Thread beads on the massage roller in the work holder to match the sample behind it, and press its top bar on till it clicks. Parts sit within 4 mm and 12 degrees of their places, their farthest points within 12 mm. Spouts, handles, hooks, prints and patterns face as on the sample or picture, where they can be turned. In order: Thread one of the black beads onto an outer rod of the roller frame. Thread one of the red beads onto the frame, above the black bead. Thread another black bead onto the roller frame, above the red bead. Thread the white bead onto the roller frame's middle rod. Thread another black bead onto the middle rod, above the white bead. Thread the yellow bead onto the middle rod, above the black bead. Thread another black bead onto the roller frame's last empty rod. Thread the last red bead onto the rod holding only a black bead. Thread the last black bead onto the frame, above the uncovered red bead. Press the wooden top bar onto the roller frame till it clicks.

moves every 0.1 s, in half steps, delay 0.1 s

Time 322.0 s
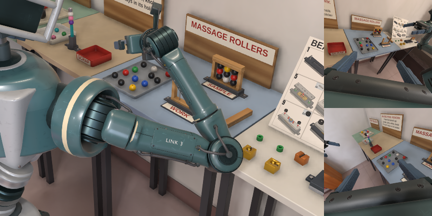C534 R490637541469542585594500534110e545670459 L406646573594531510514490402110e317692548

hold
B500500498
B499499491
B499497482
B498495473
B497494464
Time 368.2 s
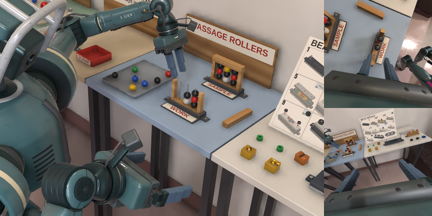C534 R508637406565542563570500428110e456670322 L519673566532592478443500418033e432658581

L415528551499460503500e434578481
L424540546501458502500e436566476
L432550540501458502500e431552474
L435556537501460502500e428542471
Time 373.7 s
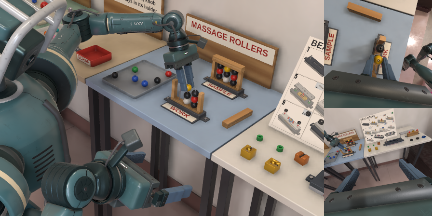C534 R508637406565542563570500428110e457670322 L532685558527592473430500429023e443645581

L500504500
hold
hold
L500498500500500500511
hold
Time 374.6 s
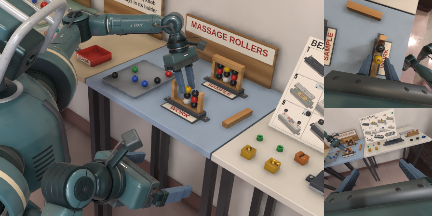C534 R508637406565542563570500428110e457670322 L532686558527592473430500429034e442645581

L499466503
L493442514500498500500
L484430530500496500500
L467452556500490500500
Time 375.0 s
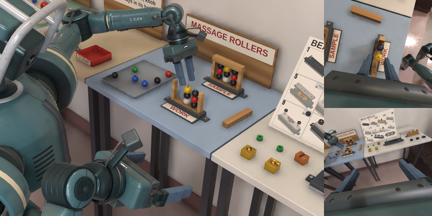C534 R508637405565542563570500428110e457670322 L531675561528592474431500428034e442644581

L452486579498486501500
L445514593498484501500e452548504
L447528593497482499500
L448546585500480500500
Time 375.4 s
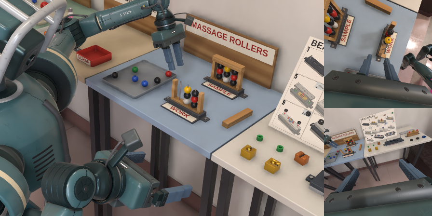C534 R508637406565542563570500428110e456670322 L521675579531592476439500420034e434653581

L453562577500480500500
L457570571500482500500
L461570565499486498500
L470554549500492500500
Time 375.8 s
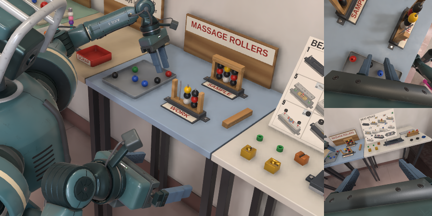C534 R508637406565542563570500428110e456670322 L512688595535591480450500413034e425663580

L480536532500496500500
L491516516
hold
hold
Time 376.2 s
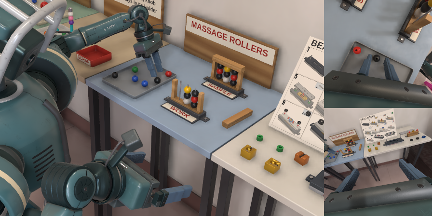C534 R508637406565542563570500428110e456670322 L509693599536591480452500412034e424665579

hold
L500516500
L500532500
L500540500
L500536500
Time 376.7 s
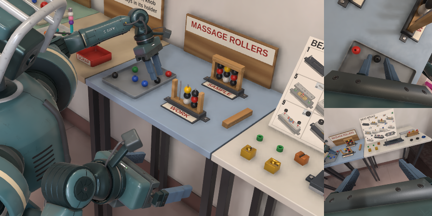C534 R508637406565542563570500428110e456670322 L509697599536591480452500412034e423666579

L500522500
hold
hold
L500500500500500500467
hold
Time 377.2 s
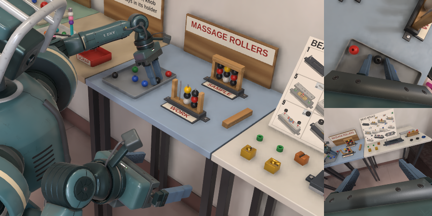C534 R508637406565542563570500428110e456670322 L509701600536591480452500412034e422667578

hold
hold
hold
hold
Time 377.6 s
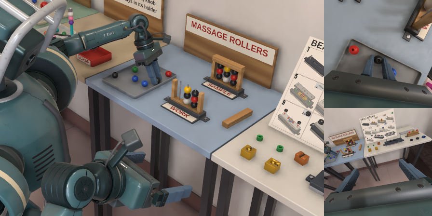C534 R508637406565542563570500428110e456670322 L509701600536591480452500412022e422667578

L500482500
L501462497
L510434483500504500500
L519418467500510500500
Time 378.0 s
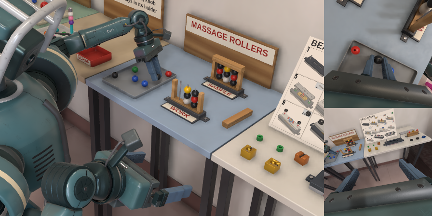C534 R508637406565542563570500428110e456670322 L510694598536591480451500413022e424665579

L532414444500514500500
L538422429500518500500
L544434416500520500500
L546446410500522500500
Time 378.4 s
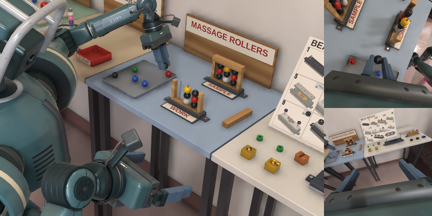C534 R508637406565542563570500428110e456670322 L517678584533591476441500419022e431658581

L548466405500522500500
L547486408499520498500
L535508432499512498500
L520520460499506498500
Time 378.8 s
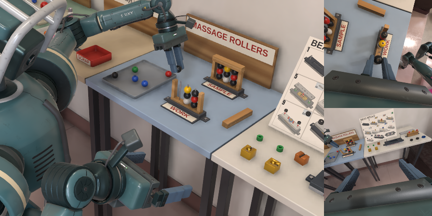C534 R509638405565542563570500428110e456670322 L526674566529592472431500428022e438649581

L509518484
hold
L500500500
hold
L500500500
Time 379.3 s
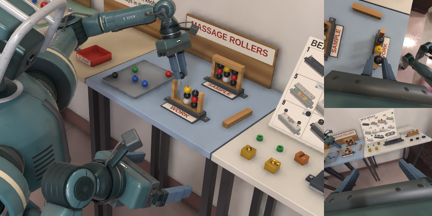C534 R508637406565542563570500428110e456670322 L527676564529591472430500429022e438649581

L501506502
L501512502
L499516503
L498522501
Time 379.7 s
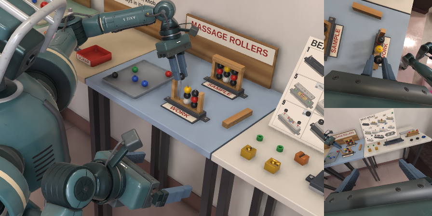C534 R508637406565542563570500428110e456670322 L527678564529591472430500429022e438650581

L500538500
L500554500
L500564500
L498566501
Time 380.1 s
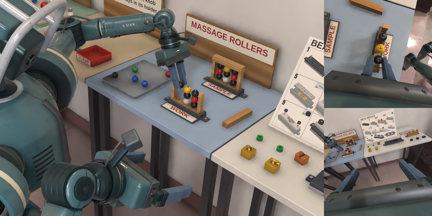C534 R508637406565542563570500428110e456670322 L527688564529591472430500428022e436652581

L500552500e494498502
L500532500e496492501
L499514498e502498499
hold
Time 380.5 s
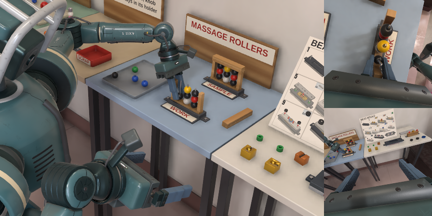C534 R508637405565542563570500428110e457670322 L527696564529591472430500428022e435652581

hold
hold
L500500500500500500511
hold
hold
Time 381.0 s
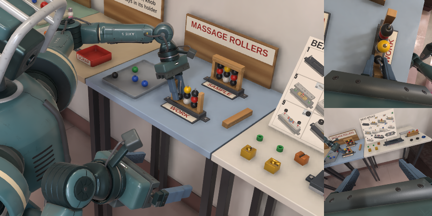C534 R508637406565542563570500428110e457670322 L527696564529591472430500428030e435652581

hold
L500498500
L500486500
L500466500
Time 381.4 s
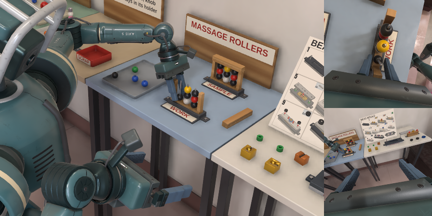C534 R508637406565542563570500428110e457670322 L527695564529591472430500428033e435652581

L500434500
L501410504
L499406520501494504500
L495420541502486506500
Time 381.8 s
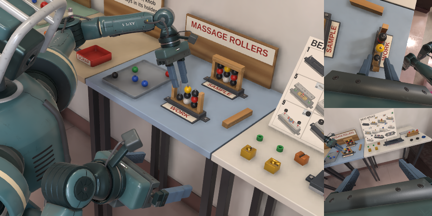C534 R508637405565542563570500428110e457670322 L527679565529592472431500428033e438650581

L489452569504476509500
L483484591505468513500
L483506597506464515500
L484518590506464515500
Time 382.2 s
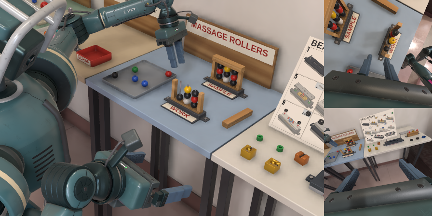C534 R508637406565542563570500428110e457670322 L524673582527594481447498415033e439648581

L487528581508464514500
L486536572508464514500
L487544564508464514500
L489550558508466514500
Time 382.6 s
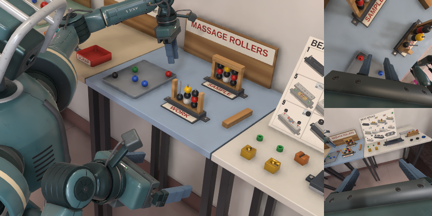C534 R508637406565542563570500428110e457670322 L522679596521597490468497405033e440647581

L490554560507468512500
L489556563506472510500
L490548551505482507500
L494532535503492503500
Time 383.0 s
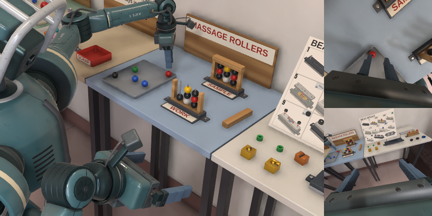C534 R508637406565542563570500428110e457670322 L520690609514599498490499401033e442645581

L498514516
hold
hold
L502514499
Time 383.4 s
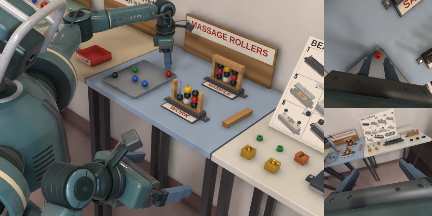C534 R508637406565542563570500428110e457670322 L519693612514599499491500400033e443645581

L501526497
L501534497
L501530497
L500520500
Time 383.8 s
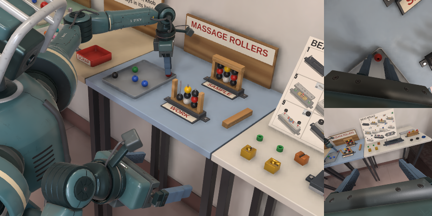C534 R508637406565542563570500428110e457670322 L520699612514599499492500400033e443646581

hold
L500500500
hold
L500500500500500500467
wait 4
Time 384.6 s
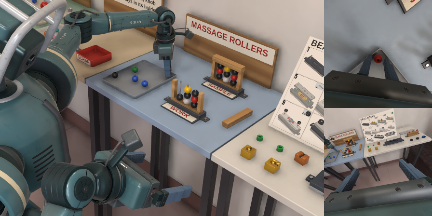C534 R508637406565542563570500428110e457670322 L520700612514599499491500400033e443646581

hold
hold
hold
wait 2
L500482500
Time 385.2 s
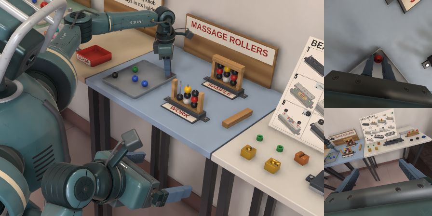C534 R508637406565542563570500428110e457670322 L520700612514599499492500400022e443646581

L501462497500502500500
L504438479500510500500
L508424456500518500500
L513426435500528500500
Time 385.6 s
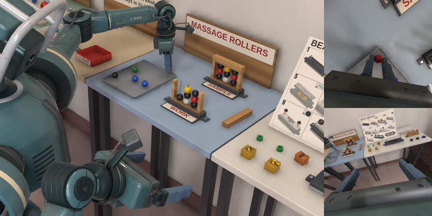C534 R508637406565542563570500428110e457670322 L520693610514599499489500401022e443645581

L513440419498536501500
L514448412498540501500
L516450410498542501500
L515456408498542501500
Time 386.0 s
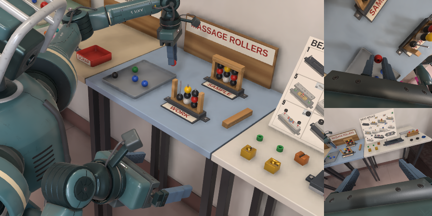C534 R508637406565542563570500428110e457670322 L522678592513599495462501407022e444642581

L517466407498540501500
L516482405498540501500
L516494410499536498500
L511510431499526498500
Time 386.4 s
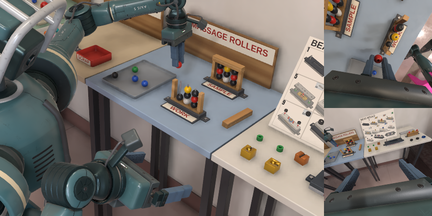C534 R508637406565542563570500428110e457670322 L525672572510599492437500423022e447638580

L506520457498514501500e506506500
L503518481e506508500
L500508496
hold
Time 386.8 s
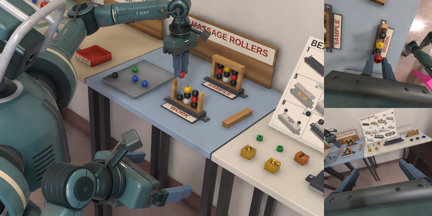C534 R509637406565542563570500428110e456670322 L527675564509599490430499429022e448638579

hold
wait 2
L500506500
L501514497
L501520497
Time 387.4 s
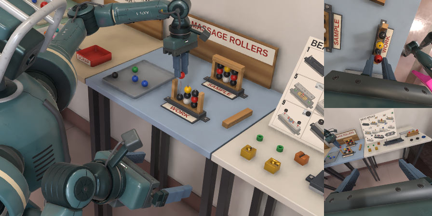C534 R508637406565542563570500428110e456670322 L527676564509599490430499429022e448639579

L500526500
L501542502
L500558500499502498500
L500554500
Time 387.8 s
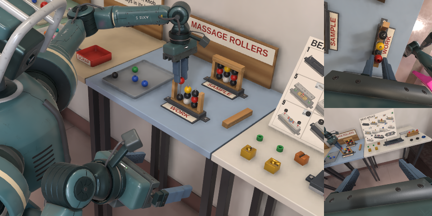C534 R508637406565542563570500428110e456670322 L527683564509599490430499429022e447641580

L498538501
L498518501
hold
hold
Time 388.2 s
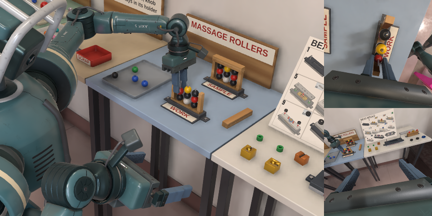C534 R508637406565542563570500428110e456670322 L527690564510599490429500429022e446642580

hold
L500500500501500502511
hold
hold
L500500500
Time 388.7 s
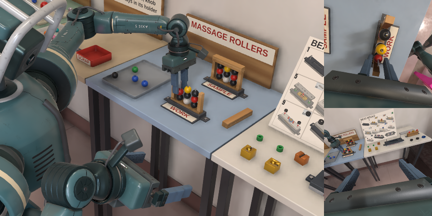C534 R508637406565542563570500428110e456670322 L527690564509599490429499429033e446642580

L500490500
L500474500
L500448500
L497420503499498498500
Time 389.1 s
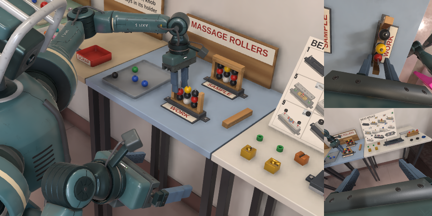C534 R508637406565542563570500428110e456670322 L527687564509599490429499429033e447641580

L479420517499498496500
L447448539493498494500
L422480557491496493500
L411500564490494491500
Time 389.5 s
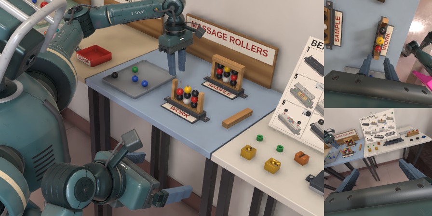C534 R508638405565542563570500428110e456670322 L519673570513598487430500428033e439648581

L411510564492496490500
L413522563490496491500e435578489
L413532563491496493500e428556486
L413540563493494492500e418538483
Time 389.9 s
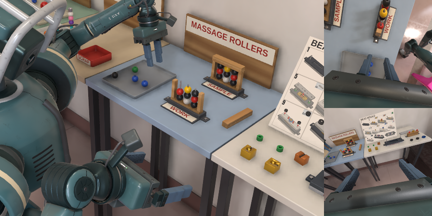C534 R508637406565542563570500428110e456670322 L504674582520596482433501426033e429662580

L415542562493496492500e425532480
L417544561493496492500e435534477
L420548558493496492500
L423550555493496494500
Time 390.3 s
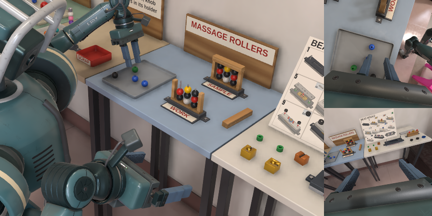C534 R508637406565542563570500428110e456670322 L484684596528593477435500424033e411672574

L437546547494498496500
L455536533
L475522519
L490510506
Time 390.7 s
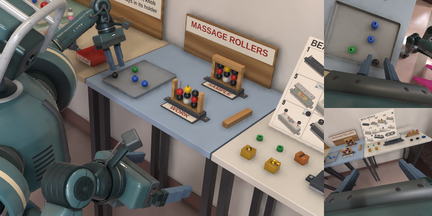C534 R508637406565542563570500428110e456670322 L472692605531592474437500423033e406675571

hold
hold
hold
L499514503
L498528505
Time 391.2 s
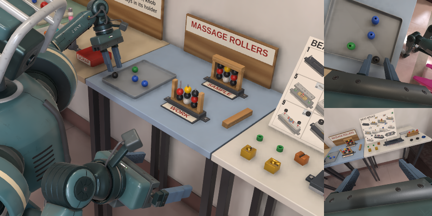C534 R508637406565542563570500428110e456670322 L472693606531592475437500423033e406676571

L498538505
L499536503
L500524500
hold
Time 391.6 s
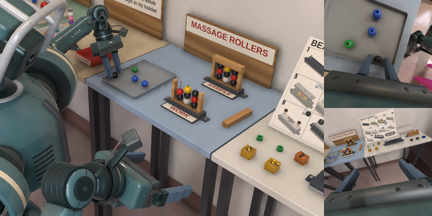C534 R508637406565542563570500428110e456670322 L471700607530592475437500423033e405678570

hold
hold
L500498500500500500467
hold
L500500500
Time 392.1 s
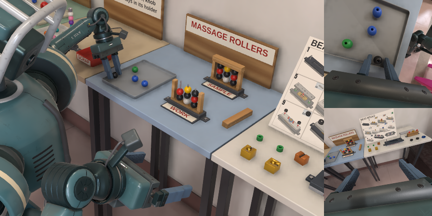C534 R508637406565542563570500428110e456670322 L471701607531592475437500423025e405678570

hold
hold
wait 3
L500486500
L502468499
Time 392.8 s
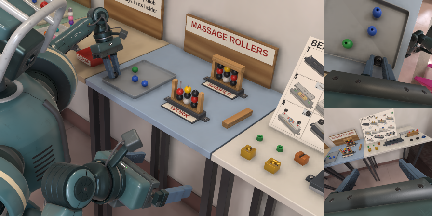C534 R508637406565542563570500428110e456670322 L471700607531592475437500423022e405677570

L515446490
L530432477
L553440461500502500500
L572454448500504500500
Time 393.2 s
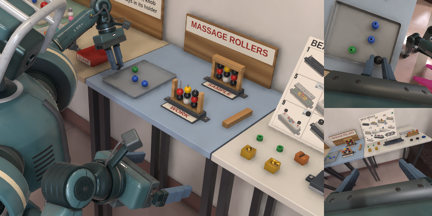C534 R508637405565542563570500428110e456670322 L477688602530592475436500423022e409674573

L580466442500504500500
L582466441501504497500
L581466439499504498500
L581466439500504500500
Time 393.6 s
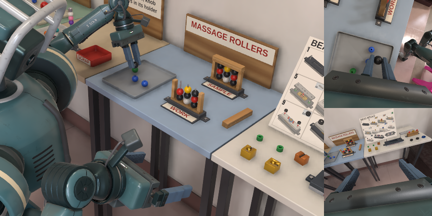C534 R508637406565542563570500428110e456670322 L494681589530592474434500425022e417669577

L581466439500504500500
L581468439501504497500
L583472439501504497500
L583480439499504498500
